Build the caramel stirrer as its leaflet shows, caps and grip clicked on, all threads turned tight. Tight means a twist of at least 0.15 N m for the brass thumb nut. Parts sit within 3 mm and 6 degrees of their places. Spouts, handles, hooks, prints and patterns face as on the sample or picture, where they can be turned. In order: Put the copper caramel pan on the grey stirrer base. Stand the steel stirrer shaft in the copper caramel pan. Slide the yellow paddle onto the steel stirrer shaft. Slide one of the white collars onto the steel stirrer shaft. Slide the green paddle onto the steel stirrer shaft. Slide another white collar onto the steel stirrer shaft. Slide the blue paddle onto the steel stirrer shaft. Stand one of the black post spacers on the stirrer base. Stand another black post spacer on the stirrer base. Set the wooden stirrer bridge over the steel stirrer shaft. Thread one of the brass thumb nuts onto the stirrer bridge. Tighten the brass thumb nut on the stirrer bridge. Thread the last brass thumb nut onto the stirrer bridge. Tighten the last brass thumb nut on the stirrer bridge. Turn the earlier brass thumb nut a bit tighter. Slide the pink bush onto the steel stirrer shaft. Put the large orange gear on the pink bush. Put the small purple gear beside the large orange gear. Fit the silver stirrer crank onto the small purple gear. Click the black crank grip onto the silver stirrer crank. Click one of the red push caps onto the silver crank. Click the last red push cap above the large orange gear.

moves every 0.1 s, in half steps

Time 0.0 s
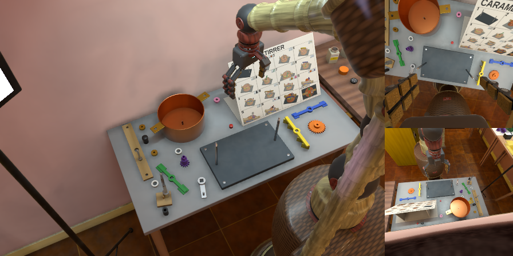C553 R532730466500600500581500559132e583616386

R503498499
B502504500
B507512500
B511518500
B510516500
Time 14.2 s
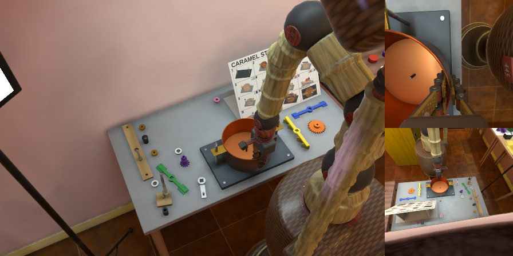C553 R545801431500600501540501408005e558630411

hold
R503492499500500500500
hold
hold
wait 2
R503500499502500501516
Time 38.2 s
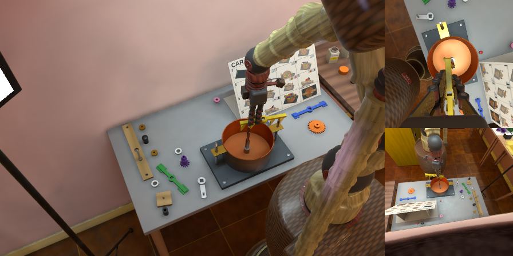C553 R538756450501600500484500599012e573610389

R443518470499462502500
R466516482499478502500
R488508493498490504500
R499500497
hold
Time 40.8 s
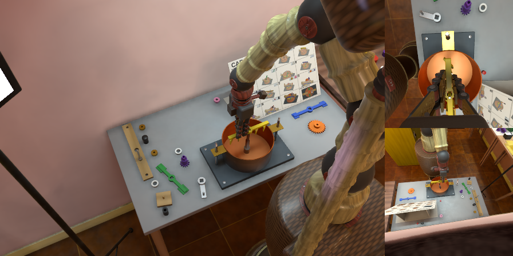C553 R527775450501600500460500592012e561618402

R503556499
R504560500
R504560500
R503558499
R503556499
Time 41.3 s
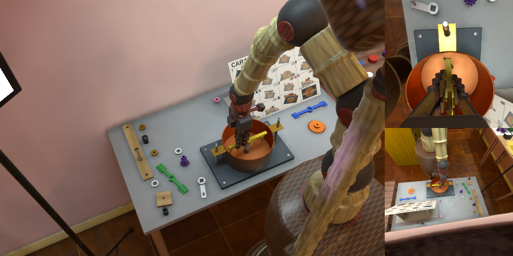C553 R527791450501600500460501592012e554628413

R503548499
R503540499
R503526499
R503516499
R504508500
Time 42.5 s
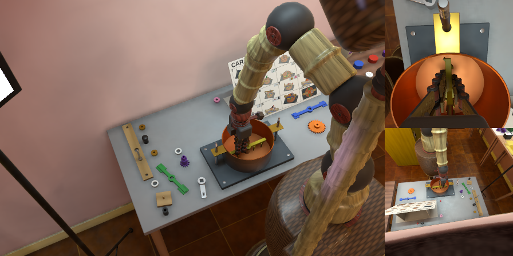C553 R527802450501600500460500592013e549636419

hold
hold
R502498501
hold
hold
hold
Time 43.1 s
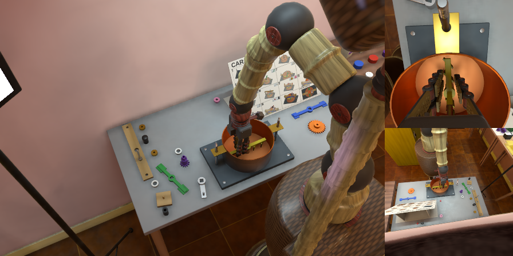C553 R527802450501600500460500592025e549636419

R503482499
R503464499
R503436499
R503414499
R502398501
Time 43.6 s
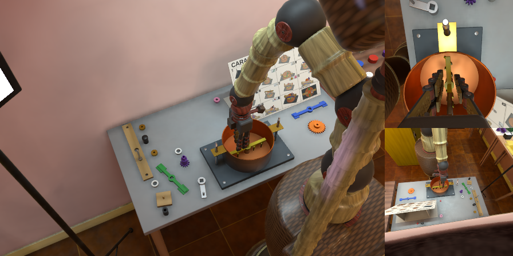C553 R527793450500600501460500592025e555627412

R500394500
R493400501497508501500
R479414504497520501525
R456444508498538499500
R433472511498556499500
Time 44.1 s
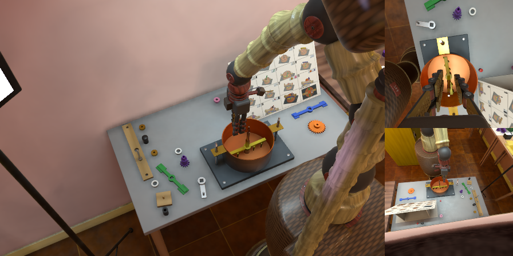C553 R524768450499600500470499595025e562616399

R419494514498568499500
R414504515500574500500
R417516512502574501500
R420528511501572503500
R425546510499568502500
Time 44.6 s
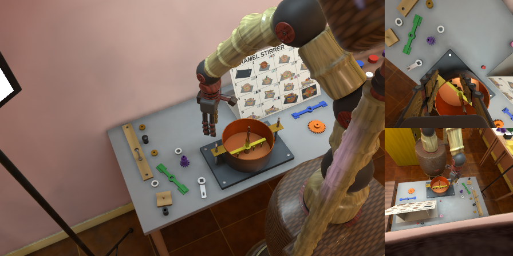C553 R499770454501600500540500592050e548622405

R428562512499564502500
R428572512501564503500
R428574512501564503500
R429574510501562503500
R432574509501562503500
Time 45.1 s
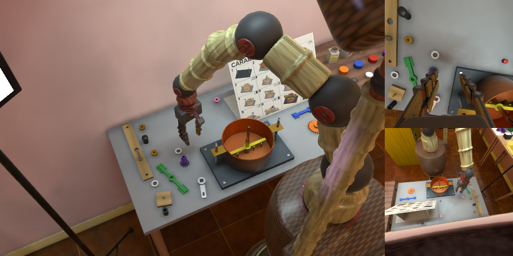C553 R480787457501600500581500558050e530639415

R438574509501558503500
R447570509501550503500
R463552506501534503500
R480532502501520503500
R493512501501510503500
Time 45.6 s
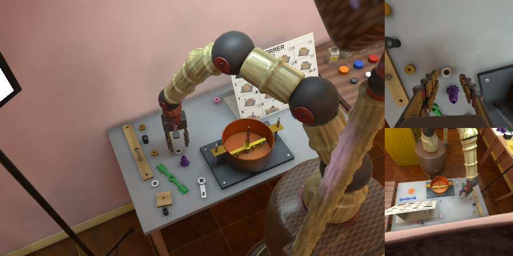C553 R465805460501600500598499518050e518654419

hold
hold
R503498499
hold
hold
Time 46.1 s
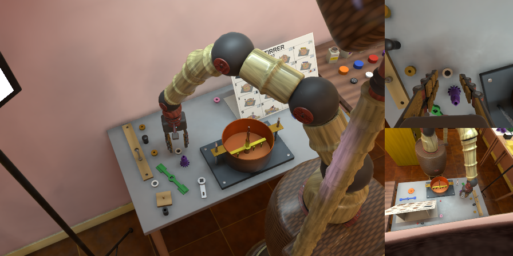C553 R465806460500600500599500515050e517655420

R502502501500500500490
R500508500
R500518500
R497526501
R500528500
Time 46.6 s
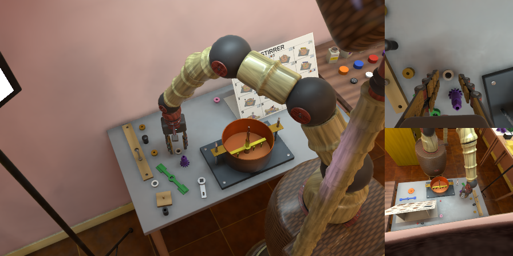C553 R464811460500600500599500515043e516658421

R500522500
R503512499
R503506499
R503500499
hold
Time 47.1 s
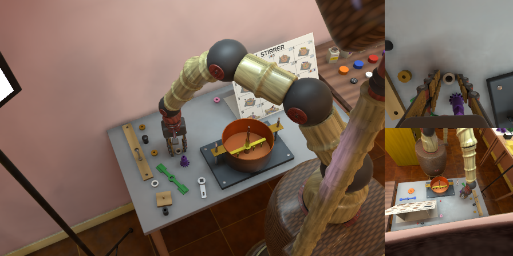C553 R464815460500600500599500515040e514661422

R503496499500500500483
hold
hold
hold
hold
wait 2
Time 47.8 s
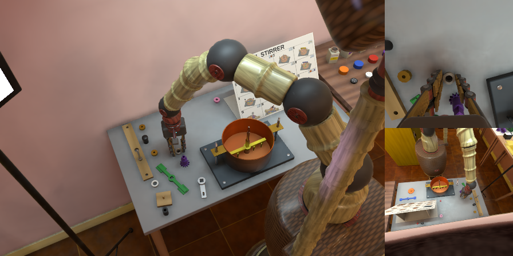C553 R464815460500600500599500515027e514661422

hold
R503496499502500501494
hold
hold
hold
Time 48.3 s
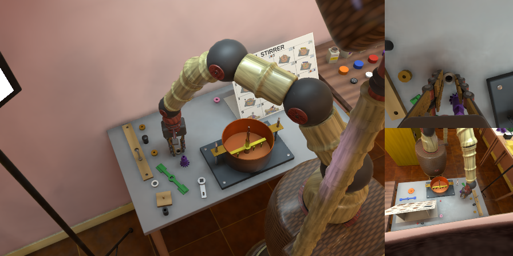C553 R464815460500600501599500515026e514661421

R506482500
R515464500500502500500
R538442496499504502500
R562428495498506499500
R580422496498508499500
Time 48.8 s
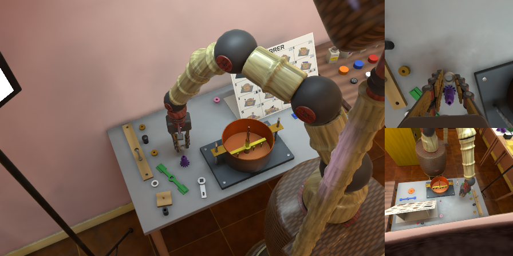C553 R471804459499600501599500513026e521651419

R588424495498510499500
R591428494499510497500
R589428493499508497500
R588428495501508498500
R591428494501510498500
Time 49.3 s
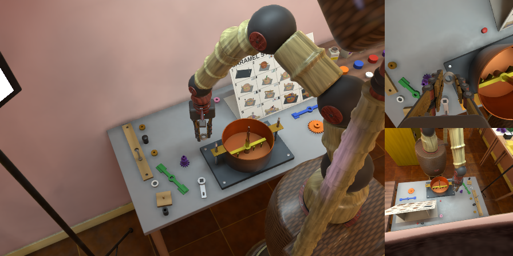C553 R494785458499600501600501505026e540632413

R593430495499510497500
R595432495499510497500
R595432495499510497500
R595434495499510497500
R597442494499510497500
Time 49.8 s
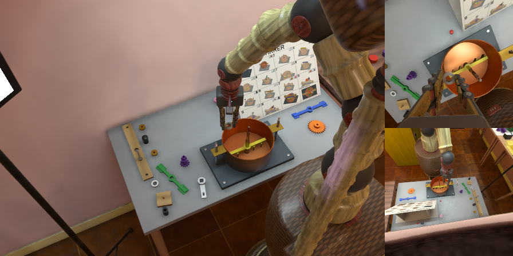C553 R517769456499600501600501496026e561617402

R595454494499510497500
R575472496499508497500
R551486497
R526494500501502498500
hold
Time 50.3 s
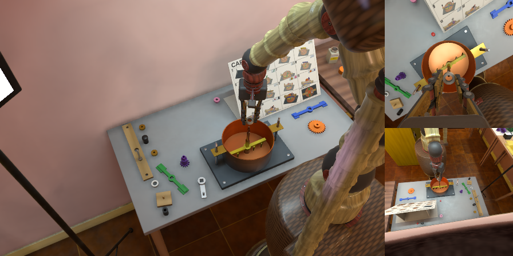C553 R536761455500600500599500490026e571612396

hold
hold
hold
R503502497
R502508494497500501500
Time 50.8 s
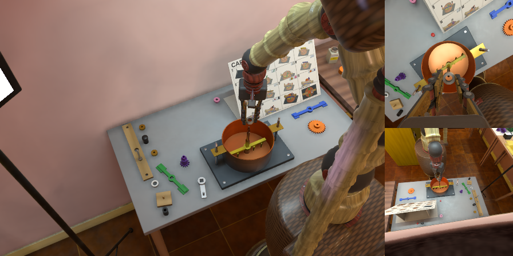C553 R536761455500600501599500489026e571612396

R501516492
R499522491
R501524492
R502522496
R503528499
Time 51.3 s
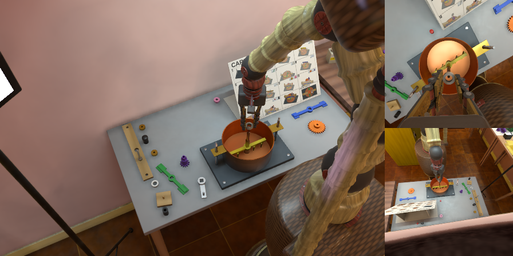C553 R536767453500600499599500489026e568615400

R503538499
R503548499
R502554501
R503558499
R503558497
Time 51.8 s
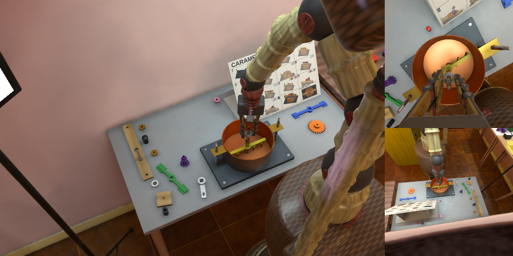C553 R536780453500600499599500489026e563622409

R503558499
R503556499
R503548499
R503538499
R503526499
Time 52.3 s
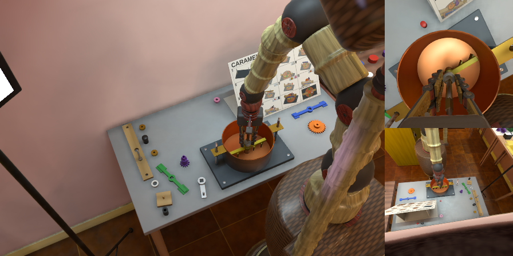C553 R536795454500600499599500489026e557631418

R503518497
R503508499
R503504499
hold
hold
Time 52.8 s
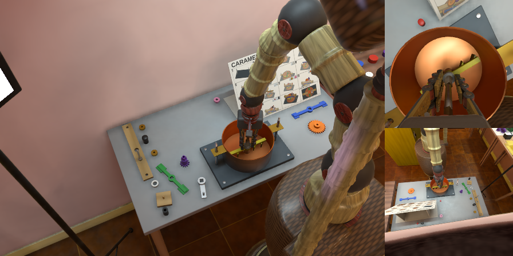C553 R536799453500600499599500489026e556633420

hold
R502498501500500500513
hold
hold
hold
hold
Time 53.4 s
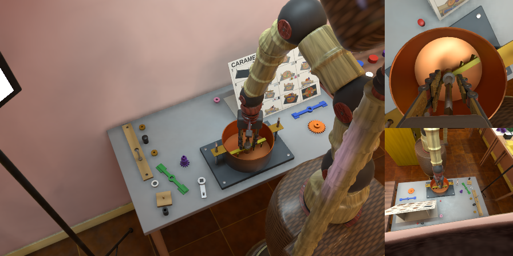C553 R536800454500600499599500489040e556633420

hold
hold
hold
R503480499
R503458499
R503428499
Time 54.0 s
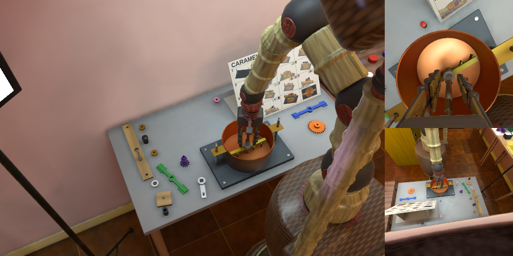C553 R536794454500600499599500489039e558630418

R503406497
R500390500
R498388499
R491396496501496498500
R479410494501492498511
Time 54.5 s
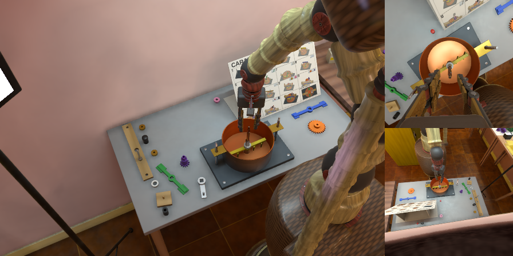C553 R534766453500600501600500491039e568615400

R448442483498484499500
R420472474498476499500
R403496467498470499500
R396506464499466502500
R395512461499466502500
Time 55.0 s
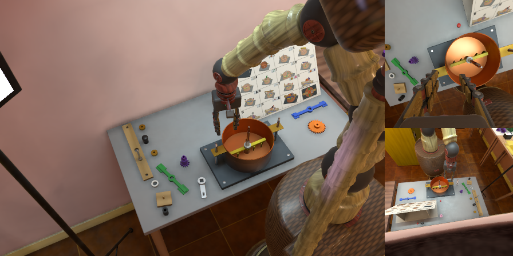C553 R511762445501600501599499516050e561614395

R397512462499466502500
R398518463499466502500
R402528464498468504500
R411546468498472504500
R419562471499474502500
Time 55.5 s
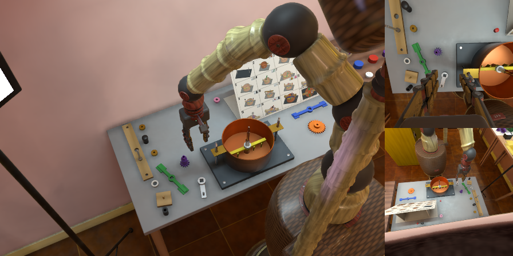C553 R487769437501600501591499541050e544621397

R425574472499474502500
R426580474498476504500
R431582474498476504500
R433582475499478502500
R441586476501480503500
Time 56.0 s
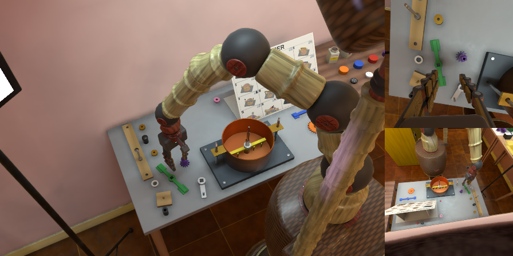C553 R465792430501600500579499561050e523638401

R452586480501482503500
R469568487
R484544491498494504500
R497520497
R503504499
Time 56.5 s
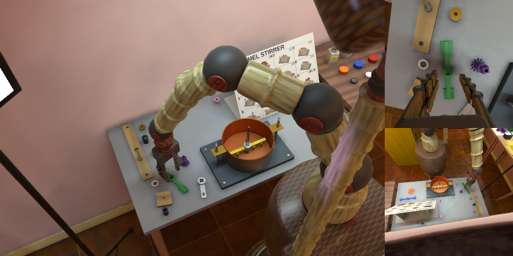C553 R458806428500600500574500567050e512650402

hold
hold
hold
hold
R503502499500500500490
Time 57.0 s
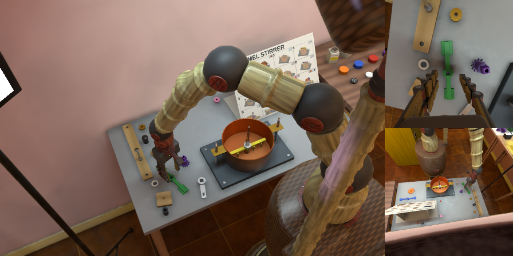C553 R458806428500600500574500567050e512650402

R500508500
R498520499
R498526499
R501528498
R502522501502500501500
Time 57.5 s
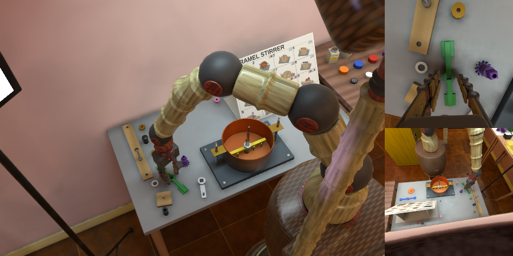C553 R457813428500600500574500567040e509655403

R503514499
R503506499
R503500499
hold
R504496500500500500483
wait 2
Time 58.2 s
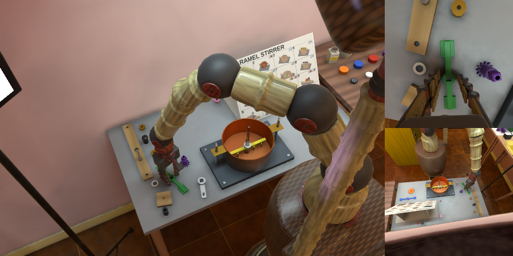C553 R457815427500600500574500567040e508657403

hold
hold
hold
hold
hold
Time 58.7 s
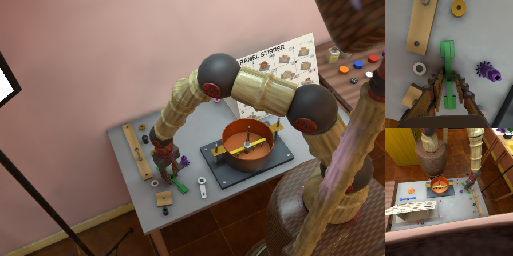C553 R457815428500600500574500567027e508657403

R503496499499500502494
hold
hold
hold
hold
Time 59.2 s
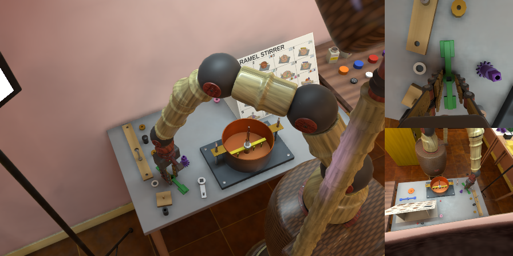C553 R457815427500600500574500567027e509657404

hold
hold
R504482502
R512466503500502500500
R529442509500504500500
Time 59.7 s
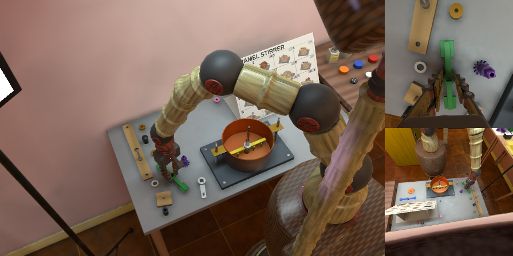C553 R459810428500600500575500566027e510654403

R548426515500506500500
R561414520500508500500
R573416523501508498500
R574418524499508497500
R574418524499510497500
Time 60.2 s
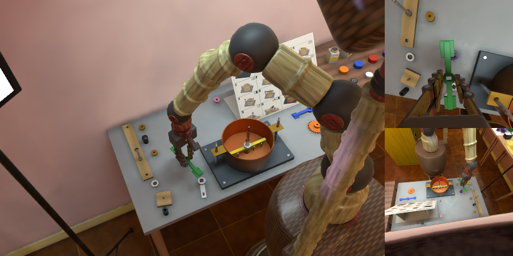C553 R476789434499600500579501561027e527636402

R574416526501510498500
R576418525501510498500
R578422525499510497500
R582426527499510497500
R589440532501510498500
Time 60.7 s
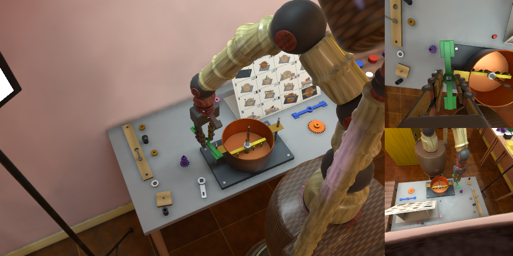C553 R495770440499600500584501554027e548620398

R596458535501512498500
R602470535499514497500
R604474536499514497500
R602476535502512496500
R595478532502512496500
